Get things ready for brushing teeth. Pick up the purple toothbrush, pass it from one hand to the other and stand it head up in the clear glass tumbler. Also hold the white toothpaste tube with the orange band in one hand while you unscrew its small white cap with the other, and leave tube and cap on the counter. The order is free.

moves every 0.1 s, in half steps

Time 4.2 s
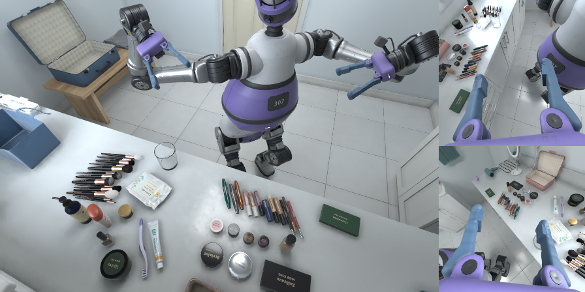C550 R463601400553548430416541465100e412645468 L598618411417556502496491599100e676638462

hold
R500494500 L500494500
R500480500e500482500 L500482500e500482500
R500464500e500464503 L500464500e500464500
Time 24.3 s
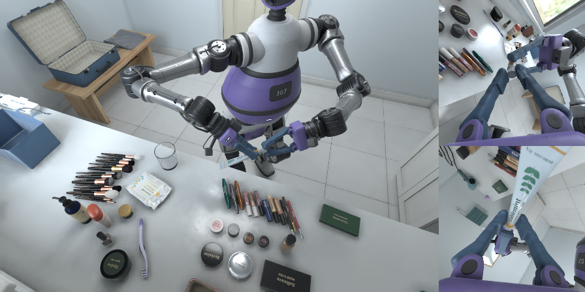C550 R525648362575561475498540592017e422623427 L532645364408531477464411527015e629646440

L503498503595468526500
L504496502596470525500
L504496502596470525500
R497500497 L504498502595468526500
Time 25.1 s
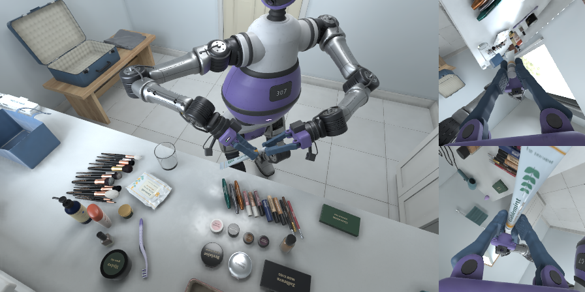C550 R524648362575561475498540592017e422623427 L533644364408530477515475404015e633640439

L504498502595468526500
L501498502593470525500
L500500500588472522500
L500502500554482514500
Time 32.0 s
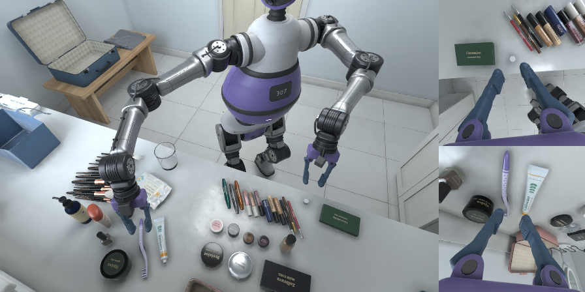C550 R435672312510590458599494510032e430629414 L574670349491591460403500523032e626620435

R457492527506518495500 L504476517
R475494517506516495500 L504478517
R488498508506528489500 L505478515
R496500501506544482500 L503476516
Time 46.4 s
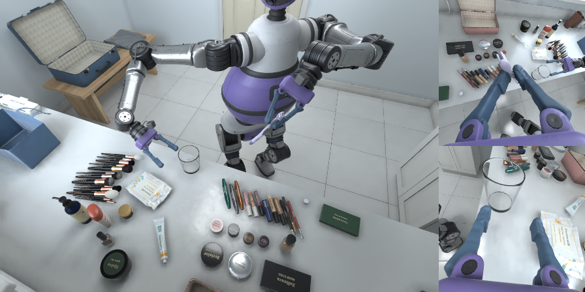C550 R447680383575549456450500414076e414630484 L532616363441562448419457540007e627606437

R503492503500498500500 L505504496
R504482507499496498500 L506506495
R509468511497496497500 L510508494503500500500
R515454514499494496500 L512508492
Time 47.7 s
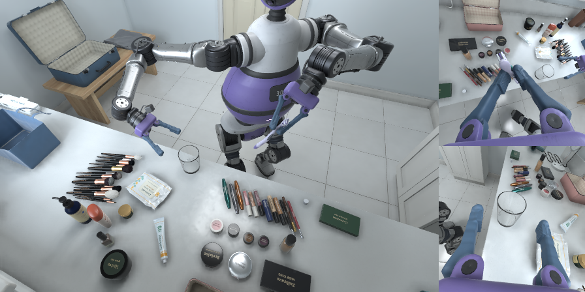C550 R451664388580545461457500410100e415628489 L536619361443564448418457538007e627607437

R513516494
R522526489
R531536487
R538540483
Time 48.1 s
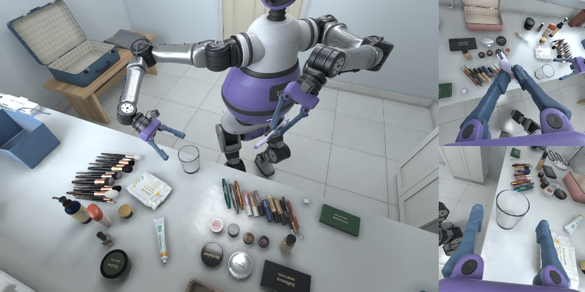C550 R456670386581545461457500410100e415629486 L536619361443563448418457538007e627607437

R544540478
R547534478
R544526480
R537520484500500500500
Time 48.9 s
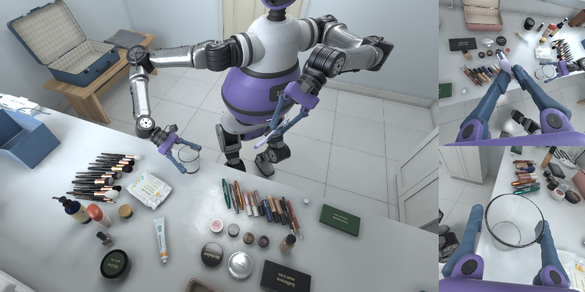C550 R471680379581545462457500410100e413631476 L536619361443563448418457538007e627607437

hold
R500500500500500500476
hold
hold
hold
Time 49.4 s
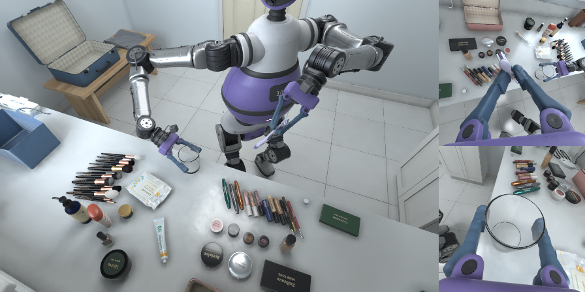C550 R471680379581545462457500410086e413631475 L536619361443563448418457538007e627607437

hold
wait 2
R498500501500500500490
hold
hold
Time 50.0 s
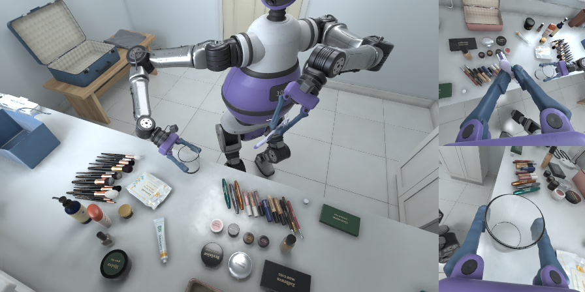C550 R471680379581545462457500410083e413631476 L536619361443563448418457538007e627607437

R500500500
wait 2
R500492500
R500484500
R500470500
R503458500
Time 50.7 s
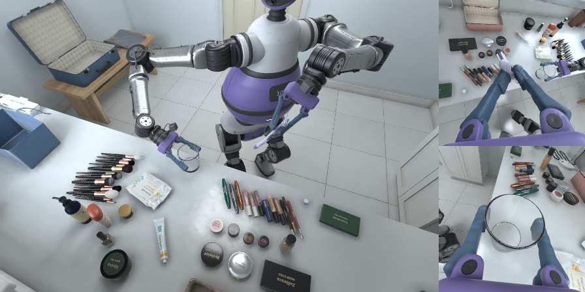C550 R471677379581545462457500410083e413630476 L536619361443564448418457538007e627607437

R510450499500496500500e500494503
R520448496500494500500
R539454493500488500500
R556466491500484500500
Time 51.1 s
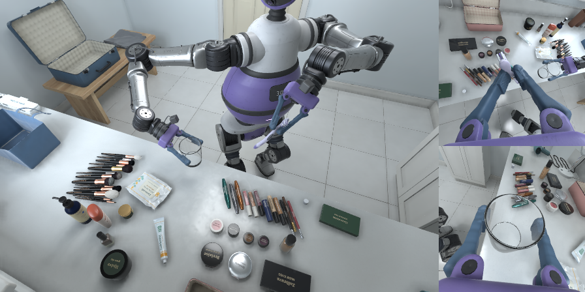C550 R474668379582545464460500408083e412628474 L536619361443564448418457538007e627607437

R572480488500478500500
R583492486500474500500
R591496482500472500500
R593498482500472500500
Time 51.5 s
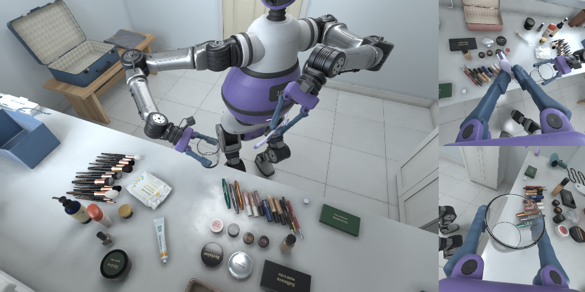C550 R494664375587545483480500402083e413626457 L536619361443564448418457538007e627607437

R592498484500472500500
R590498485499472498500
R590498485499474498500
R586498486500474500500
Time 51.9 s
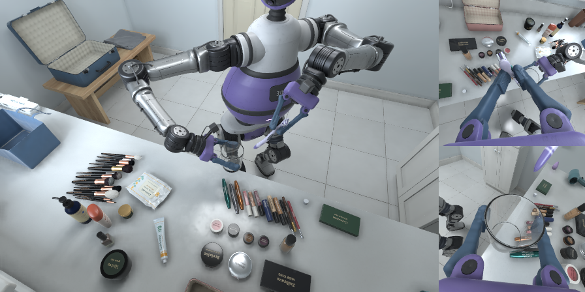C550 R512664372589545500500500400083e418624434 L536619361443564448418457538007e627607437

R573496487500478500500
R557496490500484500500 L500500500
R539498493500488500500
R523498496497492500500
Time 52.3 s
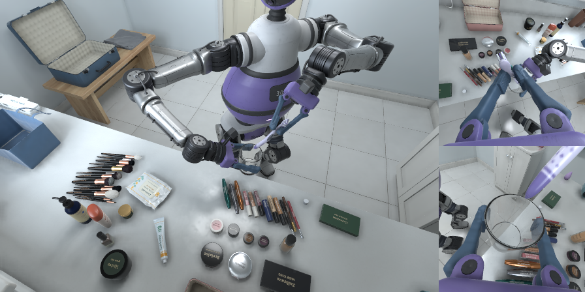C550 R528664369588545515516501401083e426623419 L536619361443564448418457538007e627607437

R510498499
R503498500500500500500
hold
hold
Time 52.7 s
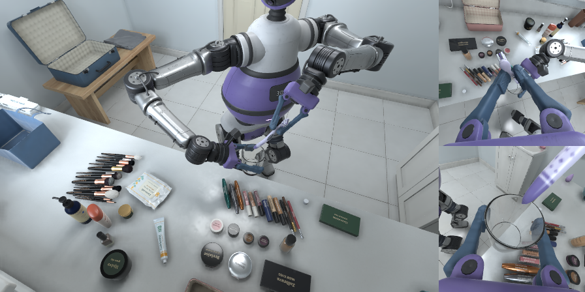C550 R529663369588545516518500402083e427623418 L536619361443563448418457538007e627607437

L500508500
L500520500
L500536503
L497548505
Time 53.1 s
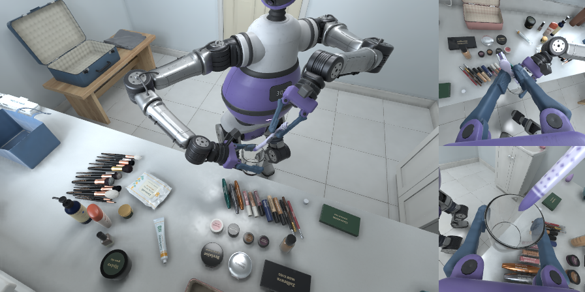C550 R529663369588545516518500402083e427623418 L536622361443563448418457538007e628609437

L494558508
L489564512
L489562512
L491554511
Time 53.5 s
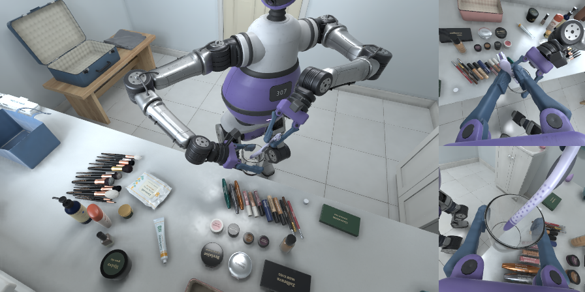C550 R529663369588545516518500402083e427623418 L534635363443563448418457538007e630616436

L494542508
L497530505
L500518503
L501510502
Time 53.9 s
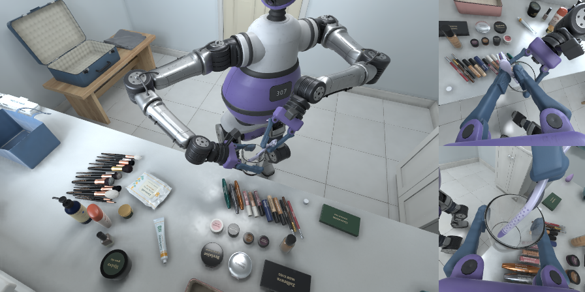C550 R529663369588545516518500402083e427623418 L533644364443563448418457538007e631619436

hold
L500500500
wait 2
L500500500500500500540
L500500500500500500540
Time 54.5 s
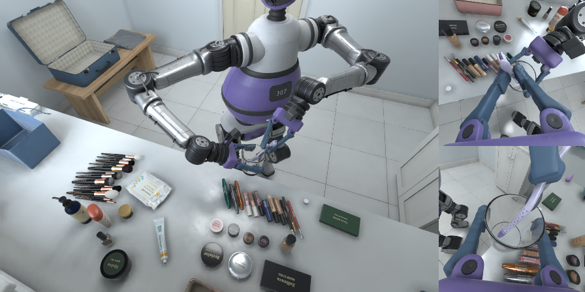C550 R529663369588545516518500402083e427623418 L533645364443564448418457538007e631620436

L500500500500500500540
L500500500500500500539
hold
hold
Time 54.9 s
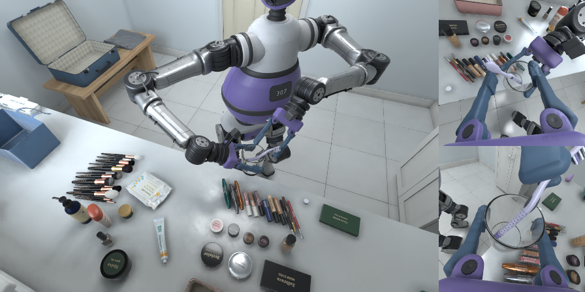C550 R529663369588545516518500402083e427623418 L533645364443564448418457538060e631620436

L504496505
L509492511
L517484520
L526474533
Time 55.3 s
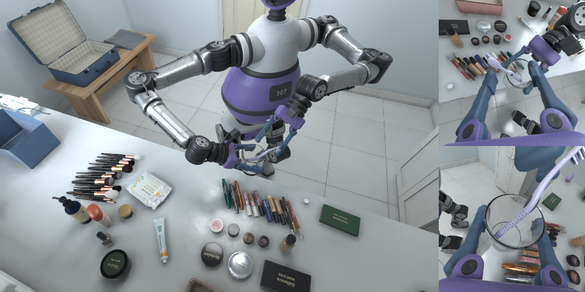C550 R529663369588545516518500402083e427623418 L535643366443563448418457538060e634619437

L535464544
L540458552
L541456557
L540454561
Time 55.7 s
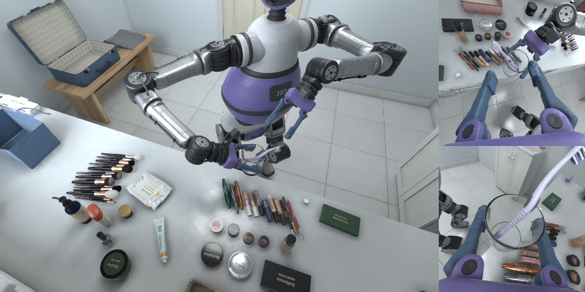C550 R529663369588545516518500402083e427623418 L543634378443563448418457538060e646614441

L537456561
L536460559
L528466547
L519476531
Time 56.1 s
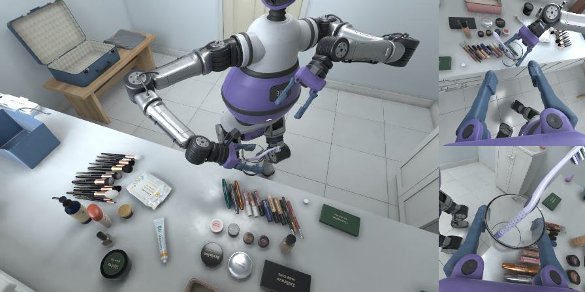C550 R529663369588545516518500402083e427623418 L551626389443563448418457538060e655609447

L510488518
hold
hold
hold
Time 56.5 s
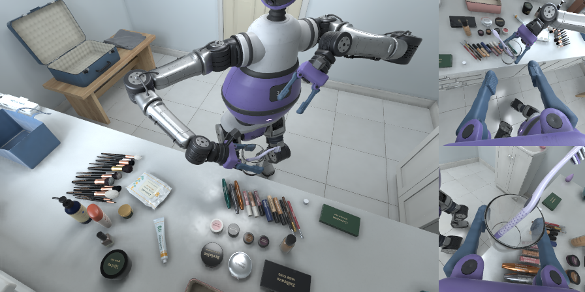C550 R529663369588545516518500402083e427623418 L552624392443563448418457538060e657609448

R491500502500502500500
R480500504500506500500
R463498506500510500500
R447498509500512500500
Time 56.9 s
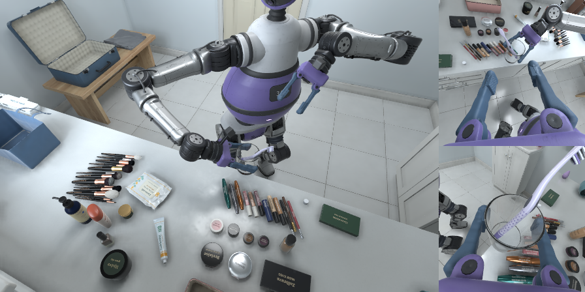C550 R523663370589545511512500401083e424623423 L552624392443564448418457538060e657609448

R430500513500516500500
R418500516500522500500
R411500516500524500500e464514595
R408500516500522500500e472520596
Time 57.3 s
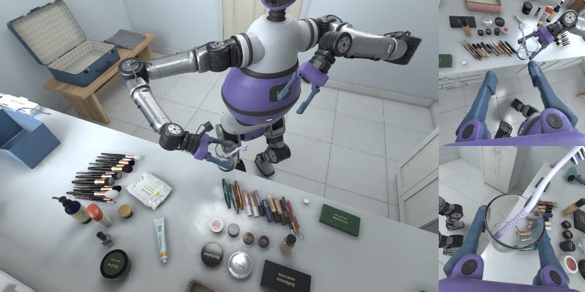C550 R504664373589545496495500400083e416625441 L552624392443564448418457538060e657609448

R408498516500522500500 L500498500
R408500516500522500500
R408502516501524502500
R408500516501524502500
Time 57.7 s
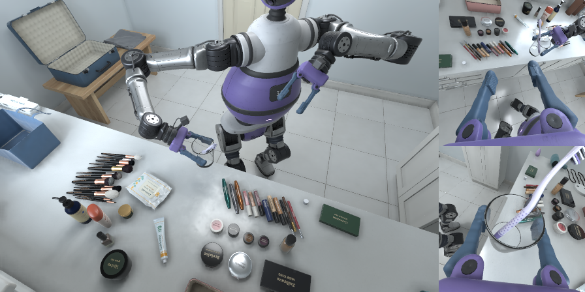C550 R484664377587545479477500403083e412628462 L552624392443564448418457538060e657609448

R409500518500522500500
R411502516500522500500
R423510512500520500500e506512556
R437520510500516500500
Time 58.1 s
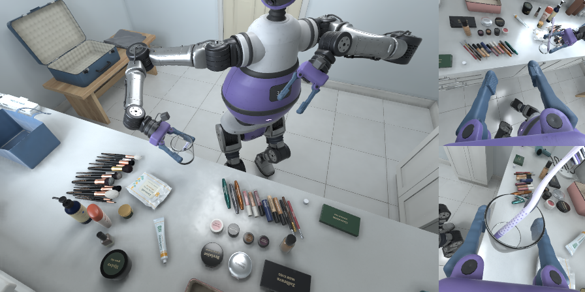C550 R465666380582545466462500408083e413629477 L552624392443564448418457538060e657609448

R454532508500512500500
R470542505500508500500
R484546503
R494544500
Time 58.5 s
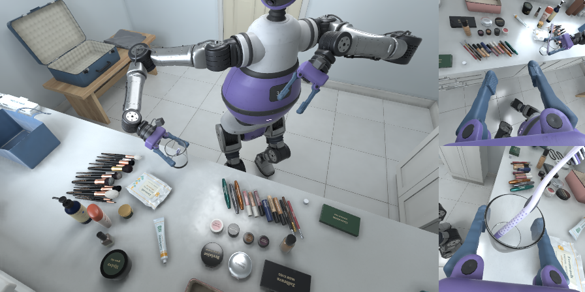C550 R459674381581545462457500410083e414631481 L552623392443564448418457538060e657609448

R500534500
R500524500
R500514500
R501506502
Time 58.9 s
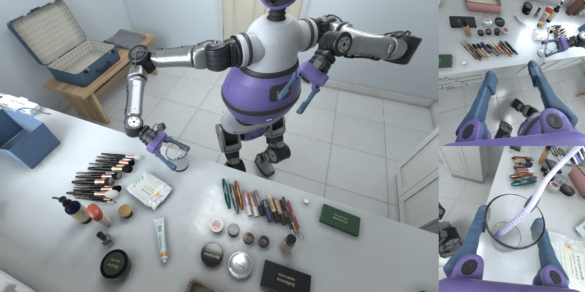C550 R459680381581545462457500410083e414633479 L552623392443564448418457538060e657609448

R501502502
hold
hold
R500500500500500500517
hold
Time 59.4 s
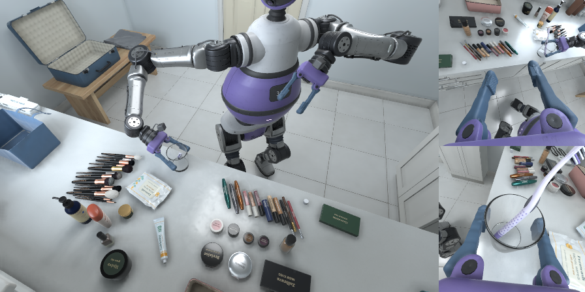C550 R460680381581545462457500410084e414633479 L552623392443564448418457538060e657609448

hold
hold
R496498501
R488494505
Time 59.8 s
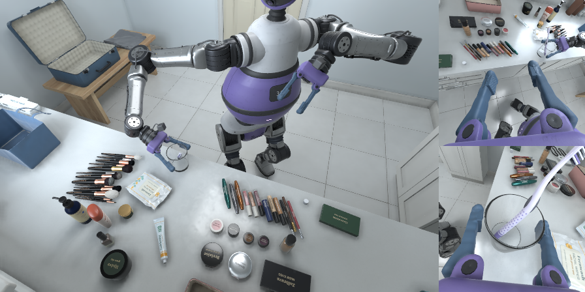C550 R459680381581545462457500410100e414633479 L552623392443564448418457538060e657609448

R478488511
R465480517
R453472522
R446466526
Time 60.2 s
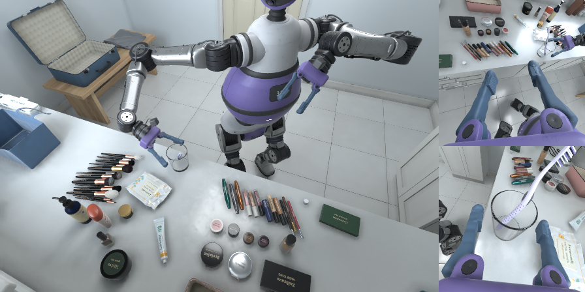C550 R452676385581545462457500410100e414631484 L552623392443564448418457538060e657609448

R446454526
R449442523
R455436521e504488520
R460436518e504492517
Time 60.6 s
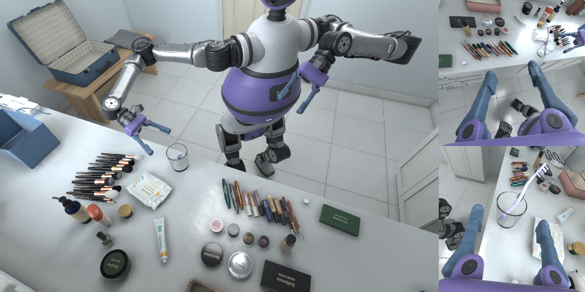C550 R441665390581545462457500410100e415628489 L552623392443563448418457538060e657609448

R469444513
R481462509
R491480505
R497492503 L500500500
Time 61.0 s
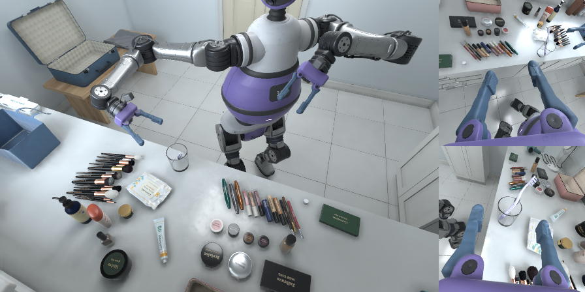C550 R436655393581545462457500410100e416626490 L552623392443564448418457538060e657608448

hold
hold
hold
hold
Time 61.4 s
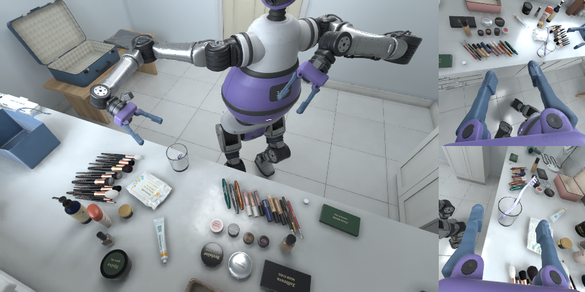C550 R435654393581545462457500410100e416626490 L552623392443564448418457538060e657608448

hold
hold
hold
hold
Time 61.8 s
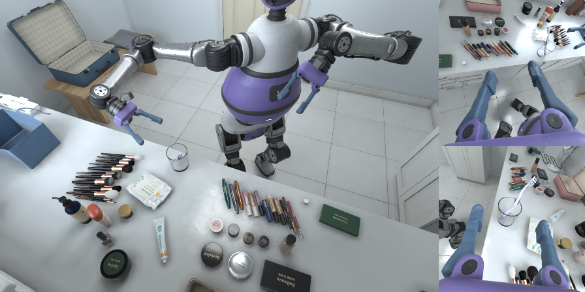C550 R435654393581545462457500410100e416626490 L552623392443564448418457538060e657608448

done
